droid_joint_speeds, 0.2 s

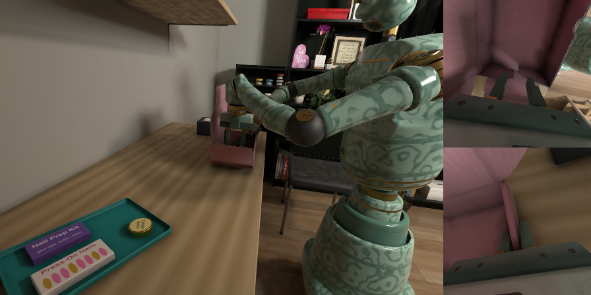R joints 81 29 -91 102 63 -90 108, 576 -100 787, 54 1 -84, 0 -100 -1, 14. L joints 72 19 -55 83 109 -136 11, 565 120 837, 0 0 -100, -100 1 0, 40. Torso joints 235. Base. Camera 466 901 1109, 17 -93 -34, -98 -20 5

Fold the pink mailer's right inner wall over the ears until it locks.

[0.01, 0.01, 0.01, 0.02, 0.02, -0.01, 0.00, 0.87, 0.04, -0.03, -0.02, -0.12, 0.15, -0.05, -0.02, 0.63, 0.001, 0.000, 0.000, 0.00]
